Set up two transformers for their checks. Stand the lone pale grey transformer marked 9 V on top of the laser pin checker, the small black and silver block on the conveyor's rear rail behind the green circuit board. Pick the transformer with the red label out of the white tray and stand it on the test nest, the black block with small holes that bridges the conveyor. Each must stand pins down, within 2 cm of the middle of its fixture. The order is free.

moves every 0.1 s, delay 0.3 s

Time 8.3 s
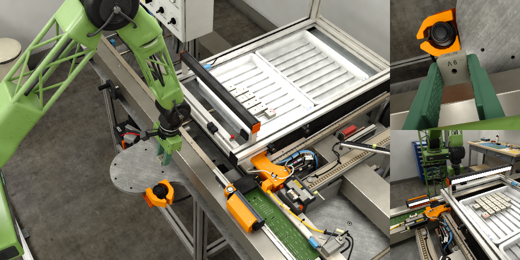C549 R475817483482598489446500584031e450647473

R544485476
R545486477
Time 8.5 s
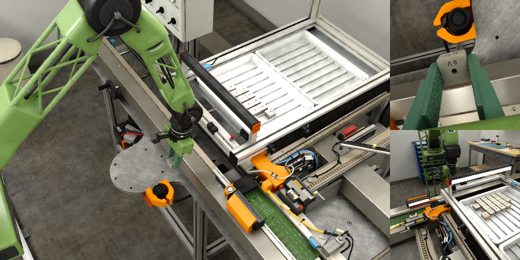C549 R484813477482598489446500584031e452645466

R546487477
R547488478
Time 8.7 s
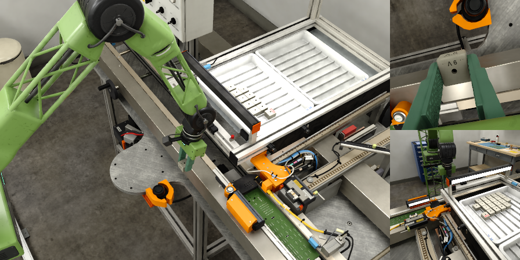C549 R494809471482598489446500584031e454645459

R548489480
R548490482
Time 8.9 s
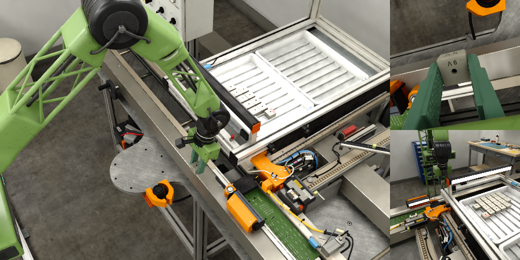C549 R507805465482598489446500584031e459646452

R549491483
R549493484
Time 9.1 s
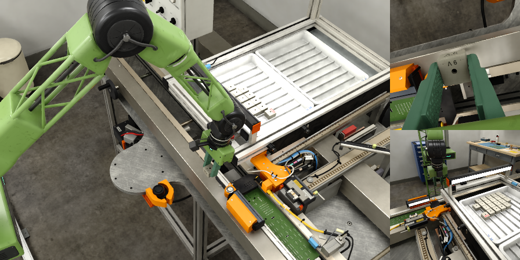C549 R517803461482598489446500584031e462648447

R550494485
R550494487
